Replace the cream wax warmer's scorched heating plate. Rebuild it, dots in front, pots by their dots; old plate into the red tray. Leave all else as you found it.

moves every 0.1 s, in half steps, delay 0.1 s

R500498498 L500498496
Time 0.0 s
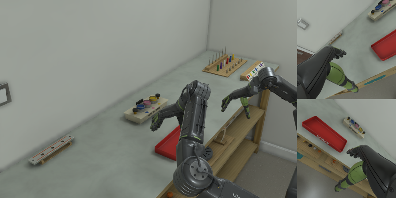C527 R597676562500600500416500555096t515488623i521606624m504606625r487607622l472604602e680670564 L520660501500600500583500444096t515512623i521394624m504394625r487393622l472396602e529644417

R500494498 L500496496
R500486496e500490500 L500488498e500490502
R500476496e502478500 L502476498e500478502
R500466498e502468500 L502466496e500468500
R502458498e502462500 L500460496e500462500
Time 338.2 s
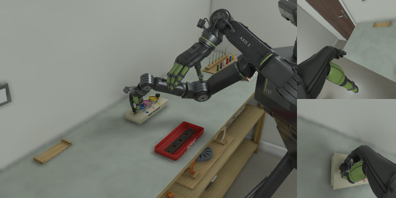C527 R481702614500600500443500582014t515527624i516568625m507544566r491540559l479541553e566673611 L530606491500600500595500533096t515512623i521394624m504394625r487393622l472396602e602590447

R502496496500392500500
R502496496500392500500
R504496498498392500500t501504500i499496500m500500508r499500507l500499506
R504496498498394500500i499501500
R502496500498404500500t500504500i499501500l500499505
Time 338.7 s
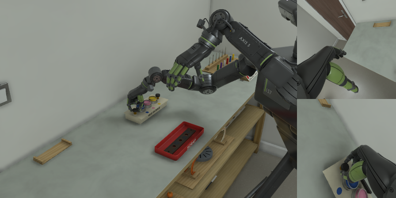C527 R481702614501600501400501496011t515529624i516567626m507543570r490540563l479539556e577673631 L530606491500600500595500533096t515512623i521394624m504394625r487393622l472396602e602590447

R502494500498442502500i500495499m500500501r500500501
R500494498498480502500t500507498i501490498m500500498r500500498l500500498
Rt500511496i502486496m500500497r500500497l501500497
Rt500512496m500500497r500500497
R502496500498504502500t500516495i502486496m500500497r500500497l501501497
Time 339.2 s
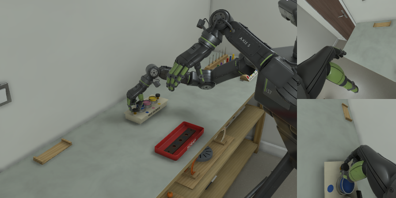C527 R481702614500600500408500461010t516529624i516565625m507544572r490540564l479539557e576668636 L530606490500600500595500533096t515512623i521394624m504394625r487393622l472396602e602590447

R504494500500524502500t501517495i502485496m500500497r500500497
R504494498500546500500t501518495m500500497r500500497l500500498
R502496498500556500500m500500497r500500497l500500498
R502496500500558500500m500500497l500500498
R502494500500558500500
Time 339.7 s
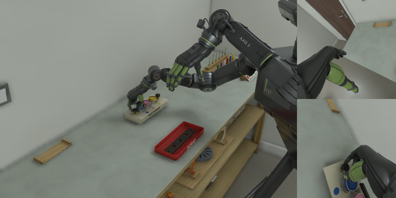C527 R481702614500600499400500494009t513530624i516565625m507544567r490540559l479540554e578671634 L530606490500600500595500533096t515512623i521394624m504394625r487393622l472396602e602590447

R502496500502560500500t505517495m500500497r500501498l500501498
R502496502502560502500
R504496500500486500500t508517495m500501498
Rt509517495r500501499l500501499
hold
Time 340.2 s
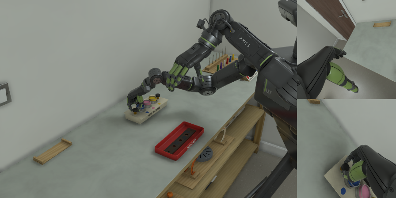C527 R481702614500600500402500517009t514530624i516565625m507544563r490541557l478541551e577674630 L530606490500600500595500533096t515512623i521394624m504394625r487393622l472396602e602590447

hold
Rm500501499r499502499
Rt504512497i501489497r500501500
Rt501503499i500497499m500499500
Rt500499500i500501500m500499501r500499500
Rt500497500i500503500r500499500
Rt500496500i500504500
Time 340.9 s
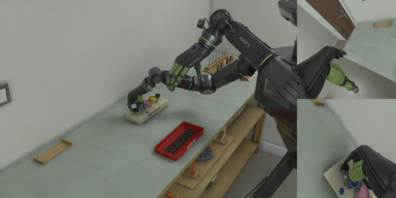C527 R481702614500600499401500516011t514529624i516566626m507544563r490542556l478542551e577673631 L530606490500600500595500533096t515512623i521394624m504394625r487393622l472396602e602590447

hold
hold
Rt501498500i499500500m500499505r500499504l500498504
Rm500500506l500499503
Rm500500506r500499507l501498506
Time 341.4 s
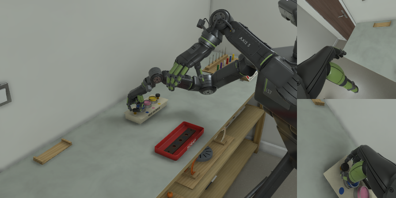C527 R481702614500600500401500516017t515525624i516570626m507544566r490541558l478540553e577673631 L530606491500600500595500533096t515512623i521394624m504394625r487393622l472396602e602590447

Rt500499500m499500506
Rm500499504r500500504l500500503
Rm500499503l500500502
R502494498m500500502r500500502l500500502
R502478498
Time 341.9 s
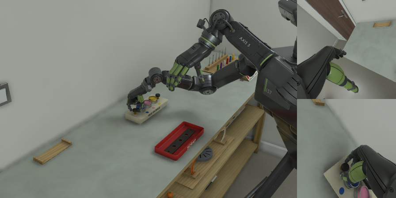C527 R481702614500600499401500516017t515524624i515570626m507543573r490540565l478539558e577673631 L530606490500600500595500533096t515512623i521394624m504394625r487393622l472396602e602590447

R504460498
R506444500
R512436502500502500500t500493500i500507500
R526438509500506500500t500481500i500519500
R544448515500512500500t500479500i500521500
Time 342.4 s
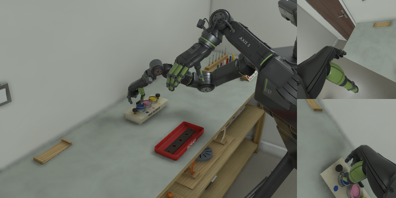C527 R483690614500600499402500517023t515521624i515574626m506543574r490540566l479539559e575670632 L530606490500600500595500533096t515512623i521394624m504394625r487393622l472396602e602590447

R563458522500516500500
R575460528500518500500
R583462530500520500500
R589462533500522498500
R591460533500522498500
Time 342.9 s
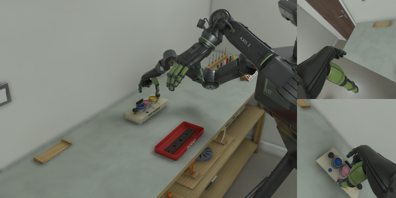C527 R501679622499600499406499533051t515502624i515592626m506543574r490540566l479539559e583670641 L530606491500600500595500533096t515512623i521394624m504394625r487393622l472396602e602590447

R589460533500522498500
R585462532500522498500e539488537
R581466530500520498500e543468551
R569470524502516498500e540458553
R556474518502512498500e533462543
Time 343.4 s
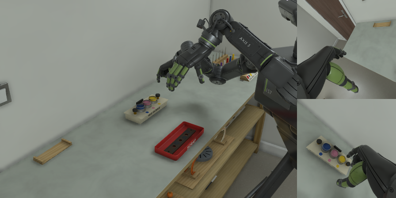C527 R524670631499600500414500551051t515502624i515592626m506543574r490540566l479539559e595668651 L530606490500600500595500533096t515512623i521394624m504394625r487393622l472396602e602590447

R540482513500510498500e523474527
R526488507e516486514
R514492502500502500500e508490508
R504496500500502500500e500496504
R502498500
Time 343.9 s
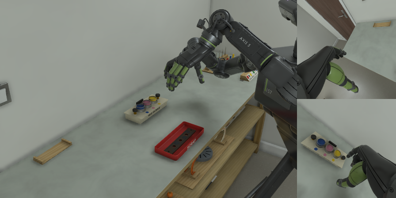C527 R532666634500600500418500557051t515502624i515592626m506543574r490540566l479539559e602662657 L530606490500600500595500533096t515512623i521394624m504394625r487393622l472396602e602590447

hold
hold
hold
hold
hold
